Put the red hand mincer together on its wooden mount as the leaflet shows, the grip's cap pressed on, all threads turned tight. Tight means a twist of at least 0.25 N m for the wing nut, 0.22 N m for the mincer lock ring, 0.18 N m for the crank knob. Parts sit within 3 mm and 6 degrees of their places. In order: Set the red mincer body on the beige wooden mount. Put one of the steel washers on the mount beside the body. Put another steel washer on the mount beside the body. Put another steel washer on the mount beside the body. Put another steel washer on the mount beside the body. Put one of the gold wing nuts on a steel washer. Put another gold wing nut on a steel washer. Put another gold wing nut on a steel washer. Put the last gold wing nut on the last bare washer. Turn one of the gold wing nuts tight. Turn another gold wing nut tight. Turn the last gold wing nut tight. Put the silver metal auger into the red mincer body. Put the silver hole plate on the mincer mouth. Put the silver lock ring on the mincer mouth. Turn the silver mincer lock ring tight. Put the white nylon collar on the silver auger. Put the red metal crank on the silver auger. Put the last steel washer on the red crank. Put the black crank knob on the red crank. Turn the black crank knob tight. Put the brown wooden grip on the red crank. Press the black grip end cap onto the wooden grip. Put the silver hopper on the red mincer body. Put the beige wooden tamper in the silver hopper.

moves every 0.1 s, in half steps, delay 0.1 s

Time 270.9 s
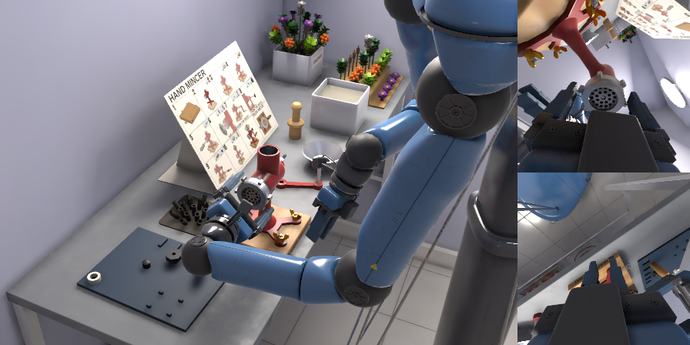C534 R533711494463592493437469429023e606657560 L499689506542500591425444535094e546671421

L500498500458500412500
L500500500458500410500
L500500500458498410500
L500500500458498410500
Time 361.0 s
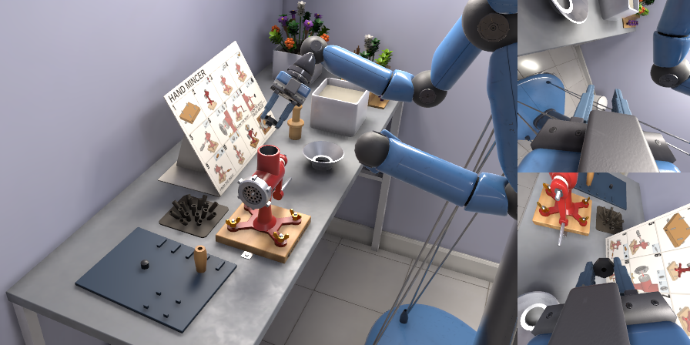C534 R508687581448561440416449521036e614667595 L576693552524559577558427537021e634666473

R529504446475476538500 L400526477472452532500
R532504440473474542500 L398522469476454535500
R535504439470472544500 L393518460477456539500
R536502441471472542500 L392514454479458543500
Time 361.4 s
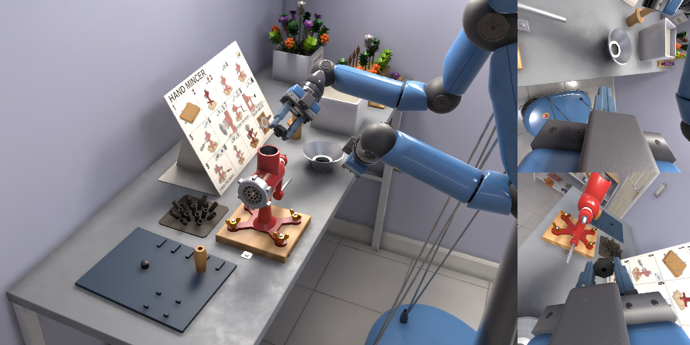C534 R515688568448530420432429518036e623670593 L553698546481573566555452569000e635666472

R533502447473474538500 L395510448480462547500
R528502452476476535500 L401506447482466550500
R517500458484484526500 L413506451483472552500
R504500462489492514500 L428512458486480550500
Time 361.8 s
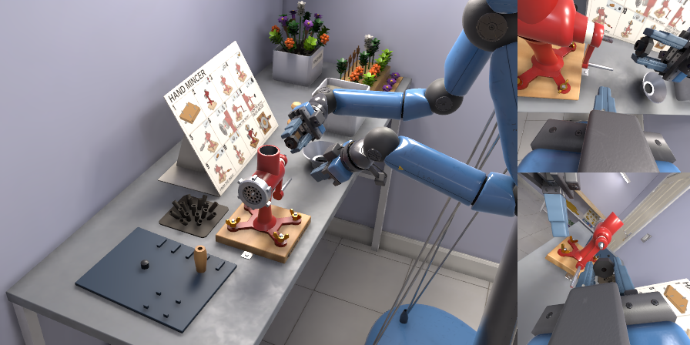C534 R521689557458503409448417522036e622670592 L531699535440566546547482587000e636665469

R498500473 L452522470489490543500
R498500489500498502500 L475528482490496533500
L491524492495500519500
R500500500 L500516498498502510500
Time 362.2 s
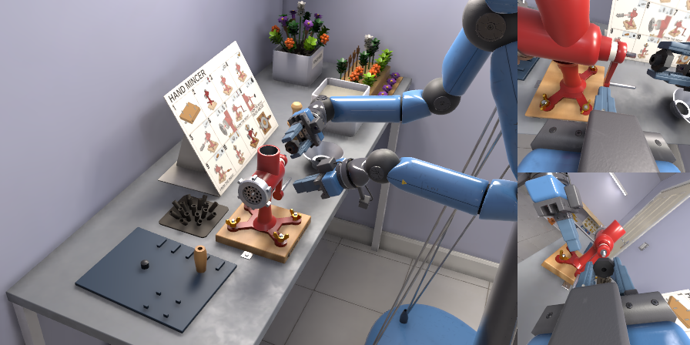C534 R521689553460500409450416522036e620669592 L524703531424551540545499589000e637664468

L500508498499500504500
hold
hold
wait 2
R497498491 L494506509
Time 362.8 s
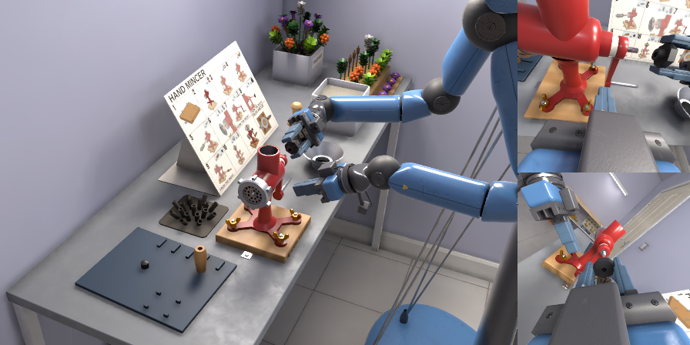C534 R521689553459500409450416522036e620669592 L524704530423550539545500589000e637664467

R493498483 L487512518
R488500478 L482516525
R488502476500502500500 L479516529
R489500480 L482514523
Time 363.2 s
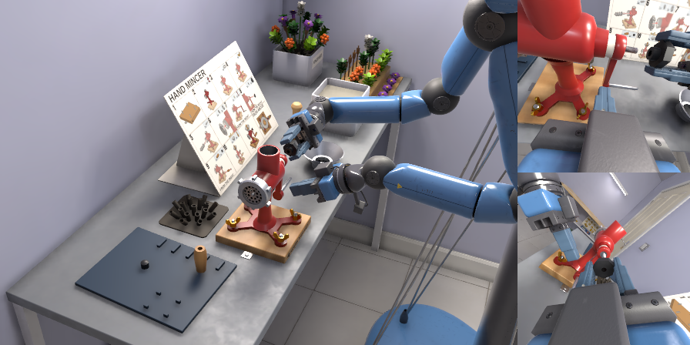C534 R519689550459500409450416522036e619669591 L521707535423550539545500589000e631666469

R494498487 L489510516
R498498489 L494504509
R500498490
R499498492
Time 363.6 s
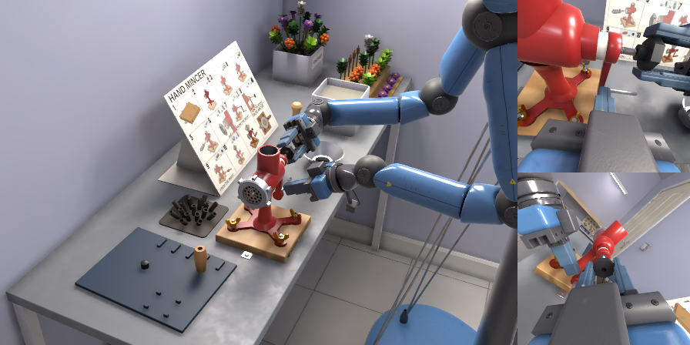C534 R517689546459500409450416523036e618669590 L518709538423550539545500589000e628668470

R497500493
R497500493
R497500495
hold
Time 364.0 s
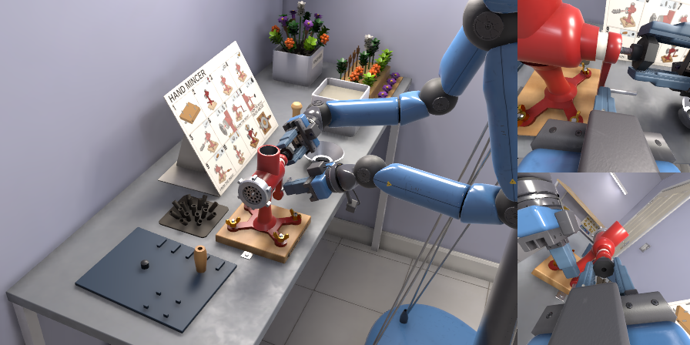C534 R517689545459500409450416523036e618669590 L518709538423550539545500589000e629667470

hold
hold
R499500494
R496500487
R494498487
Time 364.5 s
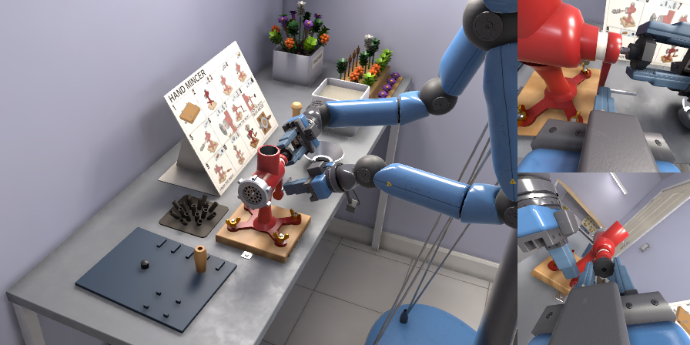C534 R516689544459500409450416523036e617669589 L518709538423550539545500589000e629667470

R495500491
hold
hold
hold
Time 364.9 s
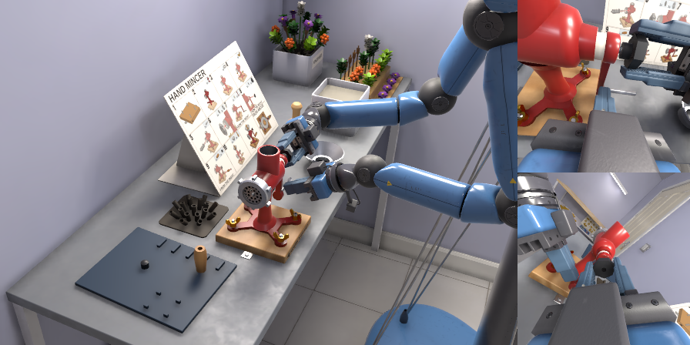C534 R516689543459500409450416523036e617668589 L518709538423550539545500589000e629667470

hold
R497500493483500459500
R497500493463500417500
R497500493457500404500
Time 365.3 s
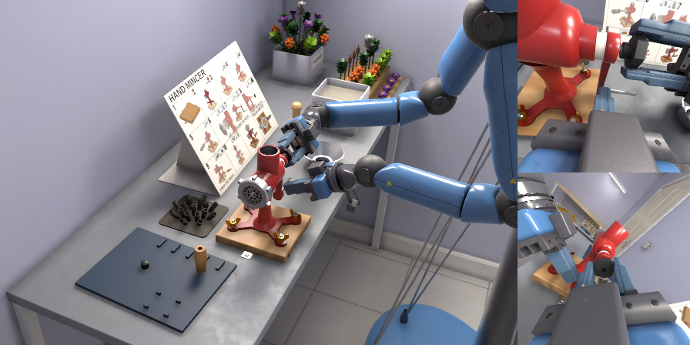C534 R516689543459500409440425527036e617669589 L518709538423550539545500589000e629667470

R497500493457500404500
R497498493457500404500
R497498493458500402500
R497498493458500402500
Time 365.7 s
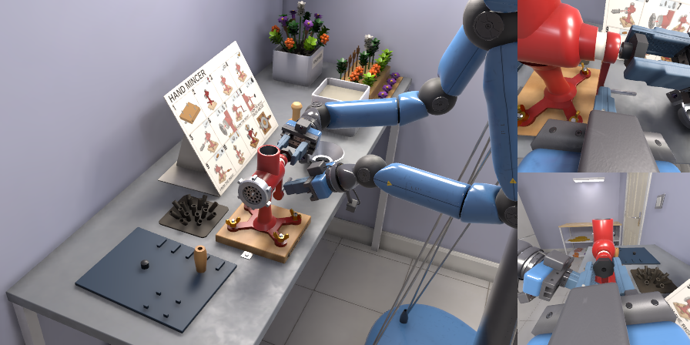C534 R516689543459500409409505541036e617669589 L518709538423550539545500589000e629667470

R497498493456500401500
R495498493455500403500 L500500498
R495500495457500404500
R495500495458500402500
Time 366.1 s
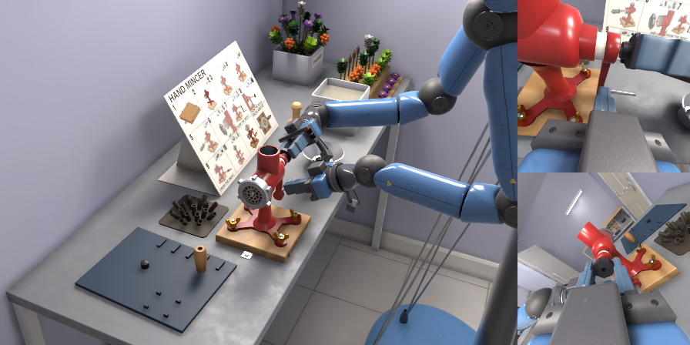C534 R516689543459500409434569530036e617668589 L518709538423550539545500589000e629667470

R495500493456502401500
R495500493456502401500
R495500495458500402500
R495500495458500402500
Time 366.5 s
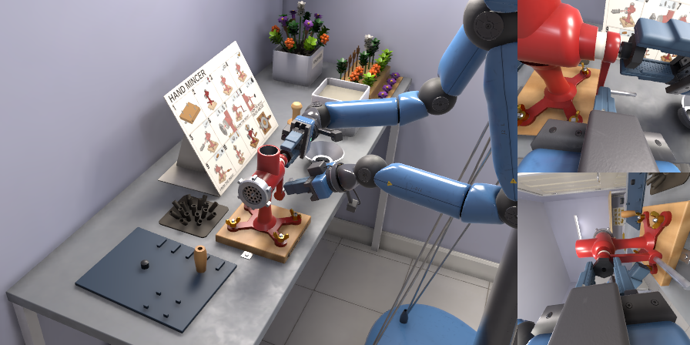C534 R516689543459500409509599496036e617668589 L518709538423550539545500589000e629667470

R495500493458500402500
R497502493458500402500
R497502493458500402500
R497502493458500402500
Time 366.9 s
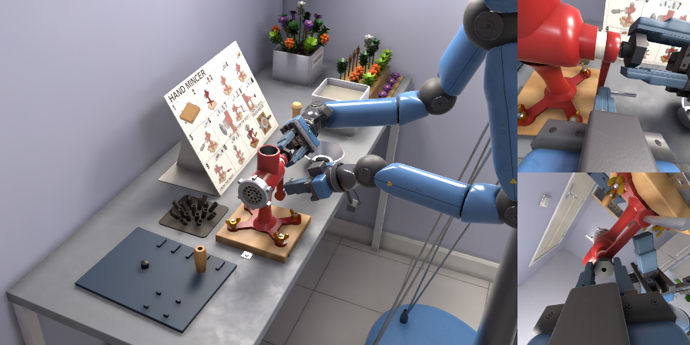C534 R516689543459500409566569470036e617668589 L518709538423550539545500589000e629667470

R497502493458500402500
R497502493458500402500
R497502493458500402500
R497502493458500402500
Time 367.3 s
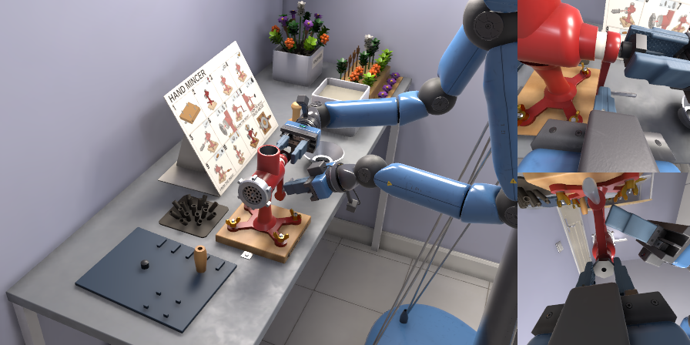C534 R516689543459500409590485459036e617668589 L518709538423550539545500589000e629667470

R497502493458500402500
R497502493458500402500
R497502493456500401500
R497502493456500401500
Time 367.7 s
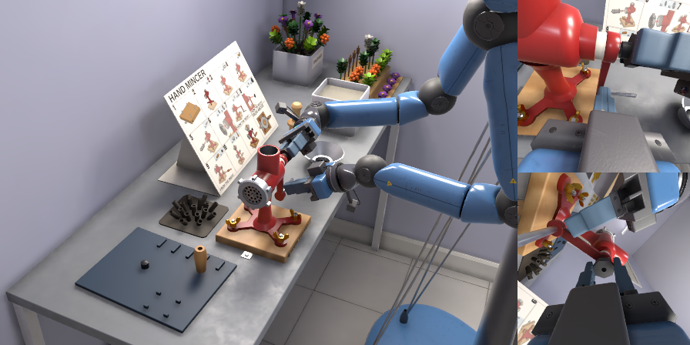C534 R516689543459500409559424473036e617668589 L518709538423550539545500589000e629667470

R499502494461500408500
R499500494475500443500
hold
R497500493
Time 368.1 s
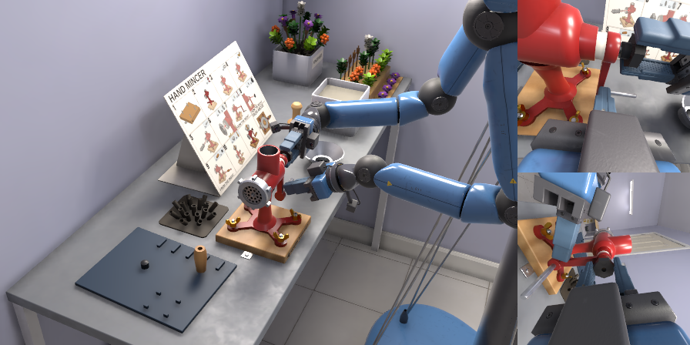C534 R516689543459500409503400498036e617669589 L518709538423550539545500589000e629667470

hold
R497500493500500500511
hold
hold
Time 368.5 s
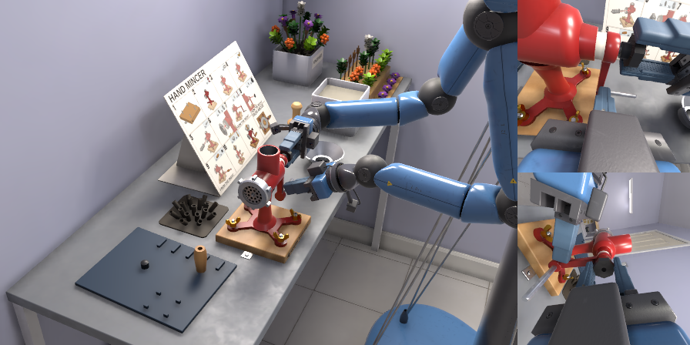C534 R516689543459500409503400499036e617668589 L518709538423550539545500589000e629667470

hold
hold
hold
R502500502503500507500
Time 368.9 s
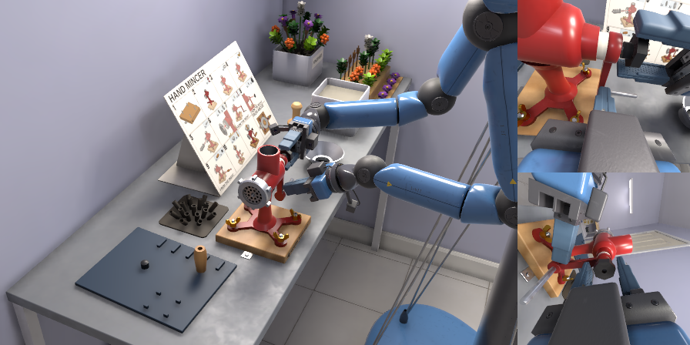C534 R515689542459500409502400498047e617668589 L518709537423550539545500589000e629667470

R502500502519500542500
R502500500535500579500
R500498500543498596500
R500498500544498599500
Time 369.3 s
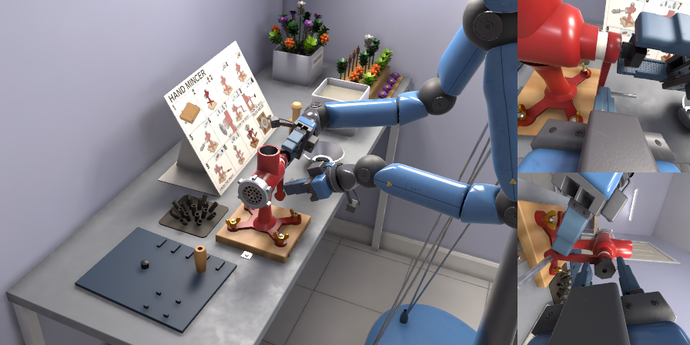C534 R516689542459500409542411481047e617668589 L518709538423550539545500589000e629667470

R500500500544500599500
R500500500544500599500
R500498500544500599500
R500498500544500601500
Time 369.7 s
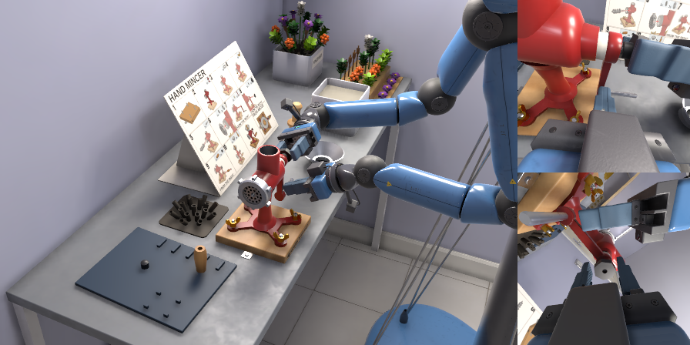C534 R516689542459501409585464462047e617668589 L518709538423550539545500589000e629667470

R500500498544500599500
R500500500544500599500
R500500500544500599500
R500500500544500599500
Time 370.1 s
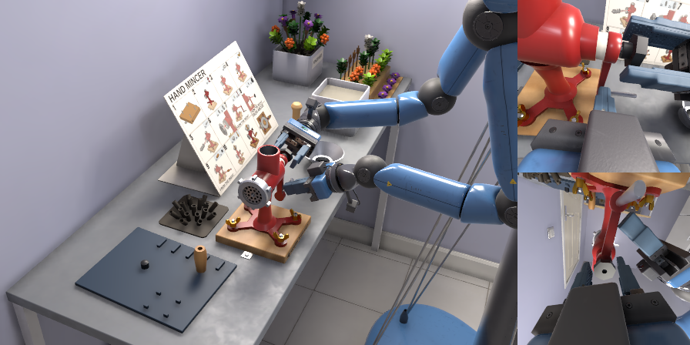C534 R516689542459500409577554465047e617668589 L518709538423550539545500589000e629667470

R500500500546498599500
R500500500546498599500
R500500500544500599500
R502500500544500601500
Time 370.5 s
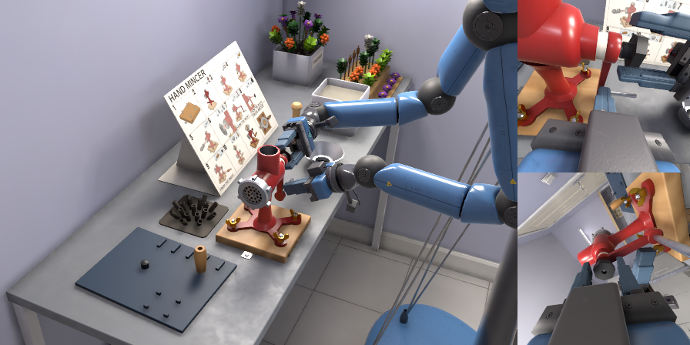C534 R515689542459501409525596490047e616668589 L518709538423550539545500589000e629667470

R502498500544500601500
R500498500544500599500
R500500500544500599500
R500500500546500599500
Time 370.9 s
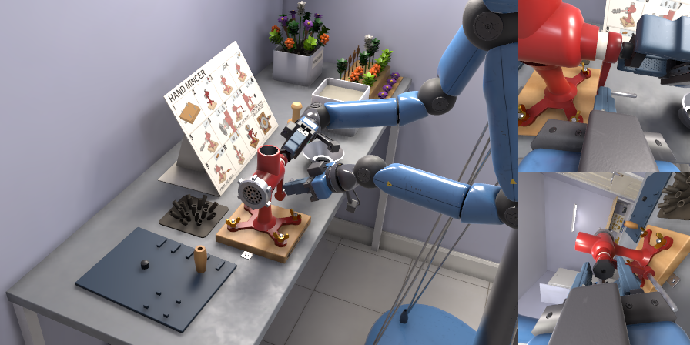C534 R516689542459500409451585522047e617668589 L518709538423550539545500589000e629667470

R500500500546500599500
R500500500544500599500
R500500500544500599500
R500498500544500599500
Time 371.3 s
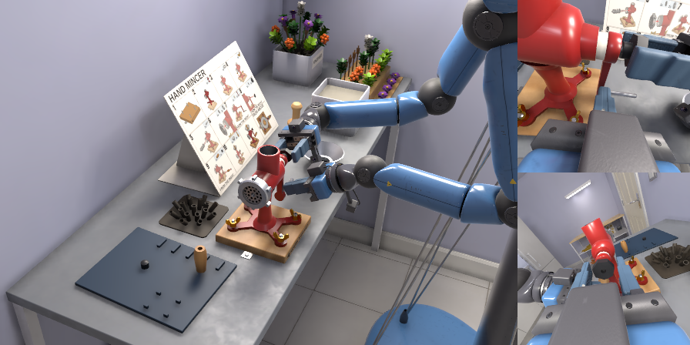C534 R516689542459500409409507541047e617668589 L518709538423550539545500589000e629667470

R500500500544498599500
R500500500546500599500
R500500500544500599500
R502500498541500592500
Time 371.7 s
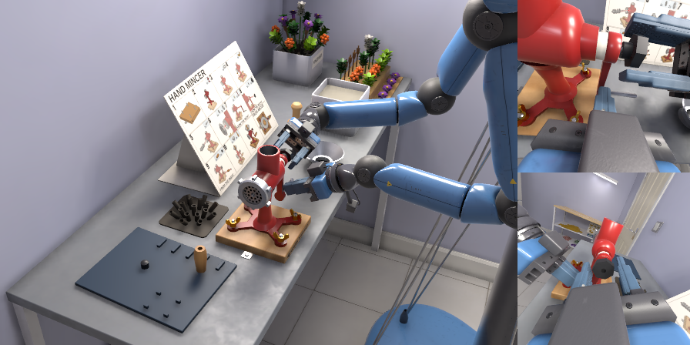C534 R515689542459500409428439532047e617668589 L518709538423550539545500589000e629667470

R500498500525500557500
R500498500509500520500
hold
R500500500500500500460
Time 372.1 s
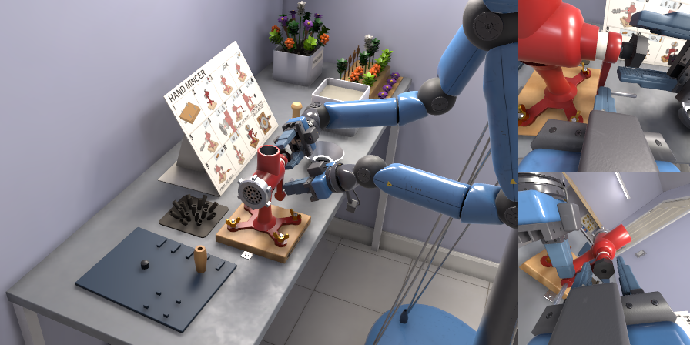C534 R516689542459500409463409517047e617668589 L518709538423550539545500589000e629667470

R500500500500500500460
R500500500500500500460
hold
R500500500500500498460
R500500500500500498490
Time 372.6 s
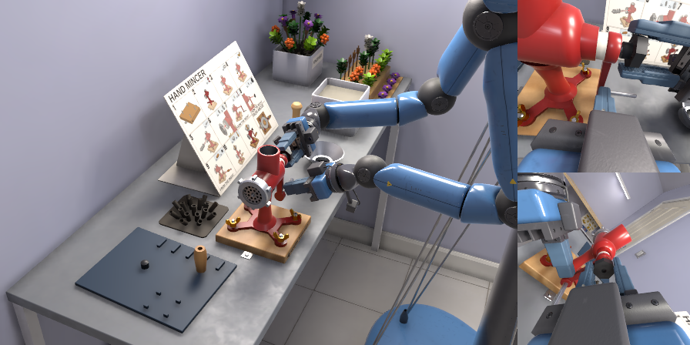C534 R515689542459501409462409516035e617668589 L518709538423550539545500589000e629667470

R500500500497500493490
R500500500481500458490
R500500500465500421500
R502500498457500404500
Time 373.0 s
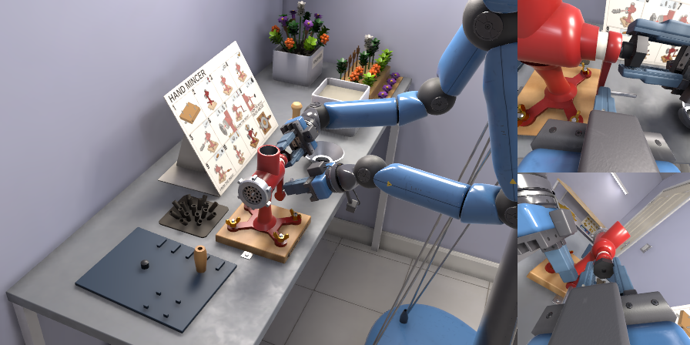C534 R515689542459500409443422525034e617668589 L518709538423550539545500589000e629667470

R500498498456500401500
R500498500456500401500
R500498500456500401500
R500498500456500401500
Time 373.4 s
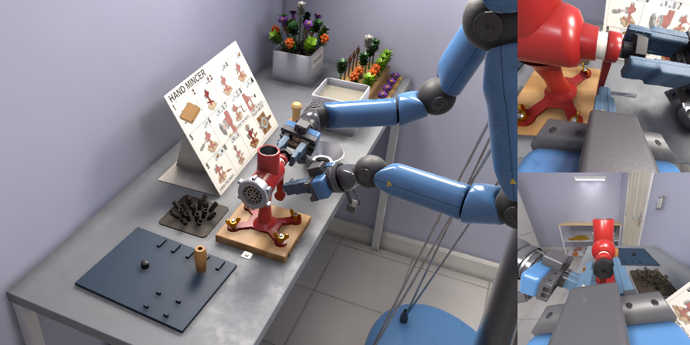C534 R516689542459500409409503541034e617668589 L518709538423550539545500589000e629667470

R500498500456500399500
R500498500456502399500
R500498500456502401500
R498500500456500401500
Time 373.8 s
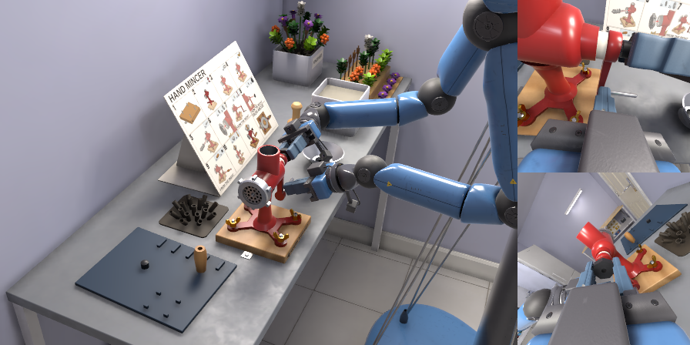C534 R516689542459500409434569530034e617668589 L518709538423550539545500589000e629667470

R498500500456500401500
R498500500456502399500
R498500500456502399500
R498500500456500399500
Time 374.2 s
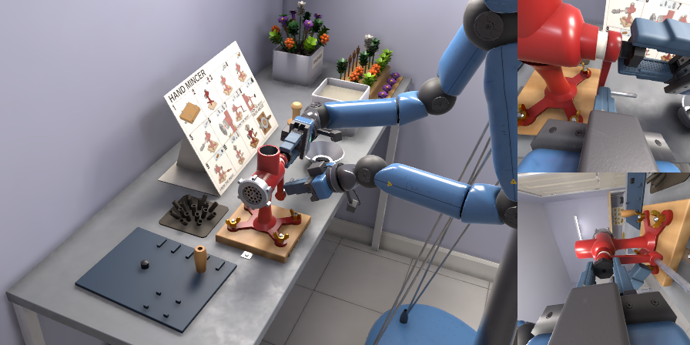C534 R516689542459500409502600499034e617668589 L518709538423550539545500589000e629667470

R498502500456500401500
R498502500456502401500
R498502500456500399500
R498502500456500399500
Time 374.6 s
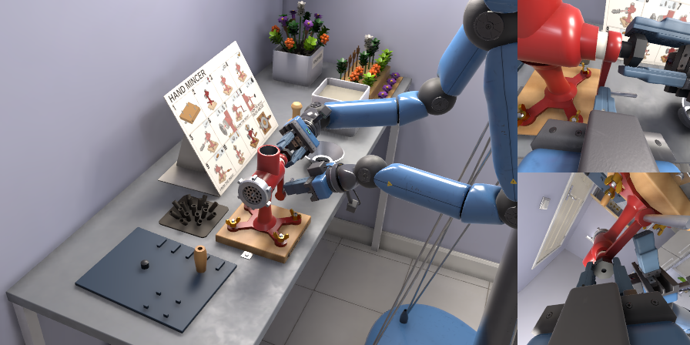C534 R516689542459500409575557467034e616668589 L518709538423550539545500589000e629667470

R500502500456502399500
R500504500456500399500
R500504500456500401500
R500502500456500401500
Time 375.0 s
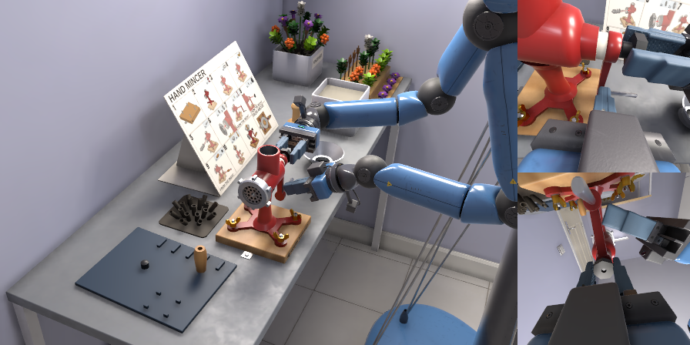C534 R515689542459500409591488460034e616668589 L518709538423550539545500589000e629667470

R500502500456500399500
R500502500456500399500
R500502498456500401500
R502502498456500401500
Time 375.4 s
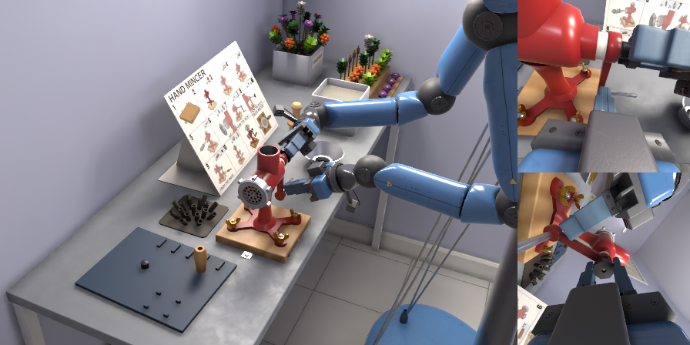C534 R515689542459500409553419476034e616668589 L518709538423550539545500589000e629667470

R502502498459500406500
R500500500475500441500
R500500500491500480500
hold
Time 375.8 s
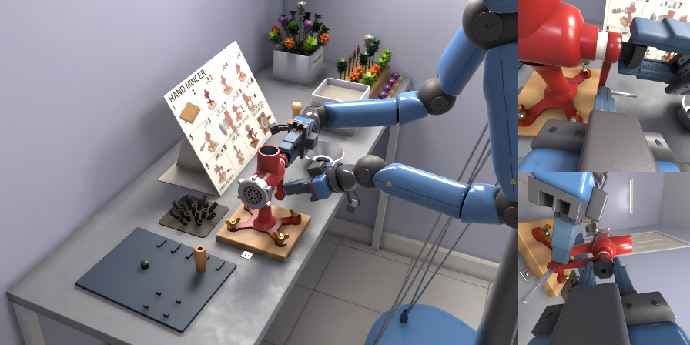C534 R515689542459501409502400498034e617668589 L518709538423550539545500589000e629667470

hold
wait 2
R502500500500500500513
hold
hold
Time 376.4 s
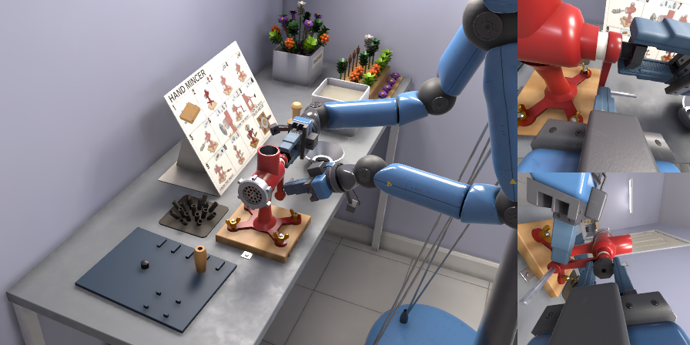C534 R515689542459500409502400499034e617668589 L518709538423550539545500589000e629667470

hold
hold
hold
R498500500503500507500
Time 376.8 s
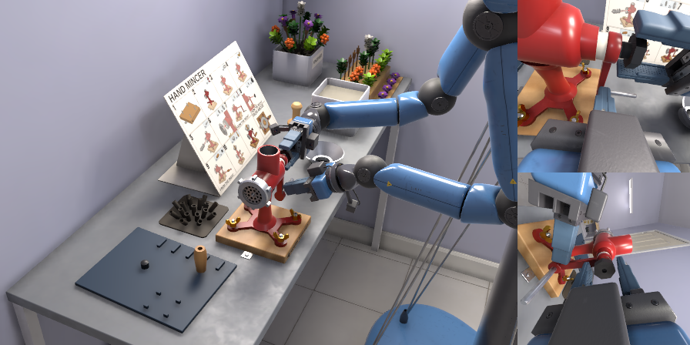C534 R516689542459500409502400499047e617668589 L518709538423550539545500589000e629667470

R498500500519500542500
R500498498535500579500
R500498498543498596500
R500500500544498599500
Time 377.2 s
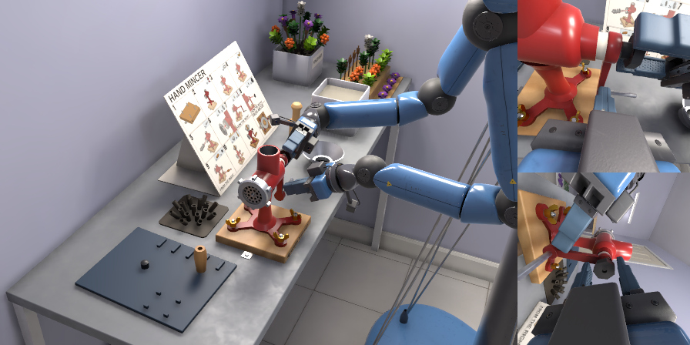C534 R515689542459500409550416477047e616668589 L518709538423550539545500589000e629667470

R500500502544500599500
R502500500544500599500
R500500500546500601500
R500498500544500601500
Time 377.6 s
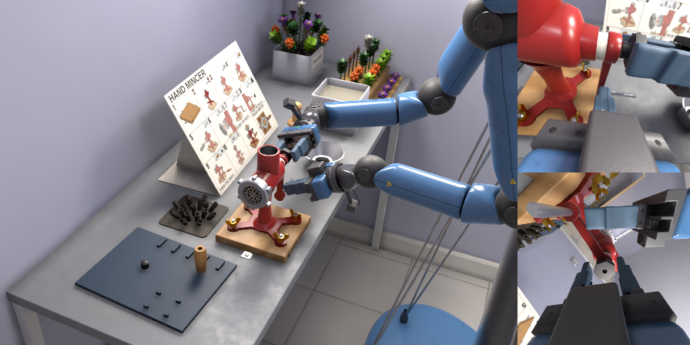C534 R515689542459501409590484459047e617668589 L518709538423550539545500589000e629667470

R500498500544500599500
R500500500544500599500
R500500500544500599500
R500500500544500599500
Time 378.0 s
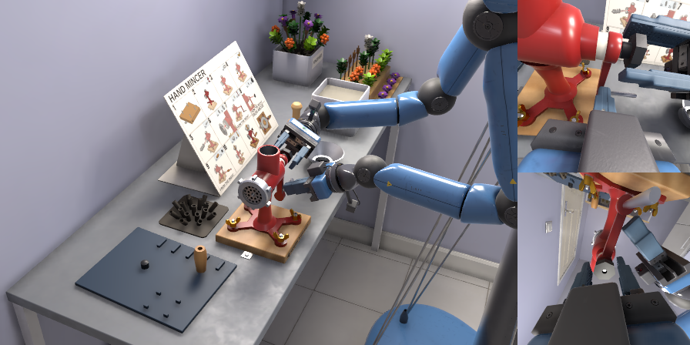C534 R515689542459500409571562468047e617668589 L518709538423550539545500589000e629667470

R500500500546498599500
R500500500546498599500
R500498500544500601500
R502498500544500601500
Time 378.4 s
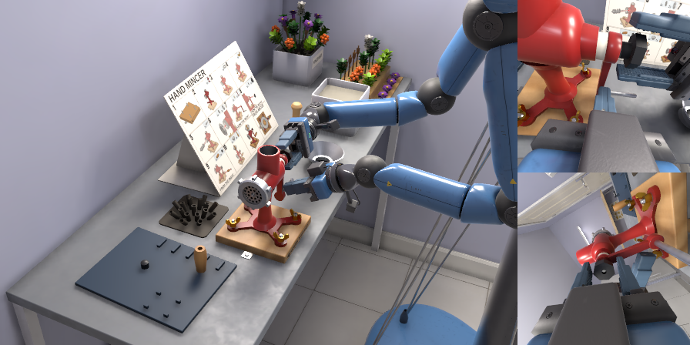C534 R515689542459500409505600498047e616668589 L518709538423550539545500589000e629667470

R502500500544500599500
R500500500544500599500
R500500500544500599500
R500500500544500599500
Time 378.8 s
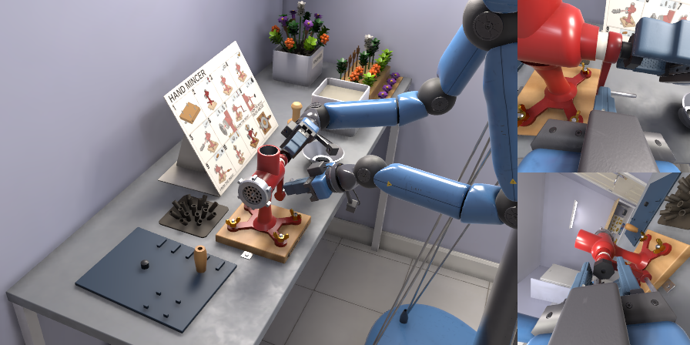C534 R515689542459500409443578526047e617668589 L518709538423550539545500589000e629667470

R500500500546500599500
R500498500546500599500
R500500498544500599500
R500500498544500599500
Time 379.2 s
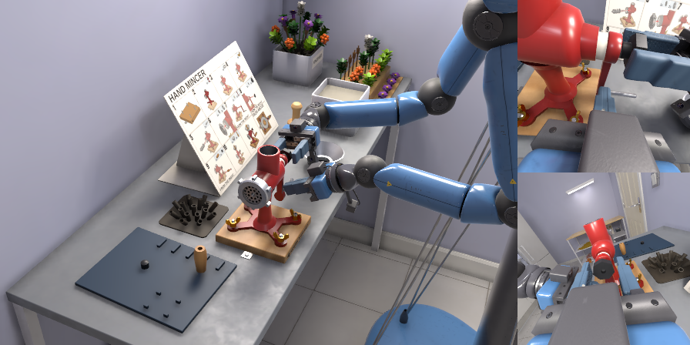C534 R515689542459500409409496541047e617668589 L518709538423550539545500589000e629667470

R500500500544500599500
R500500500544500599500
R500498500544500599500
R500498500543500592500
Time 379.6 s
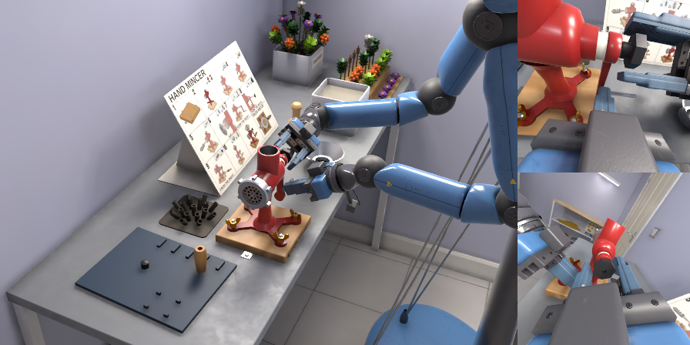C534 R515689542459500409434431530047e617668589 L518709538423550539545500589000e629667470

R500500500527500557500
hold
hold
R500500500500500500460
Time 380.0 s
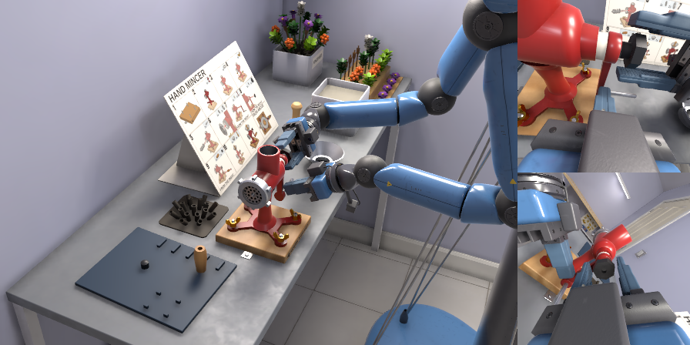C534 R515689542459500409462409517047e617668589 L518709538423550539545500589000e629667470

R500500500500500500460
R500498500500500500460
R500498500500500500460
R502500500500500500490
R502500500500500500490
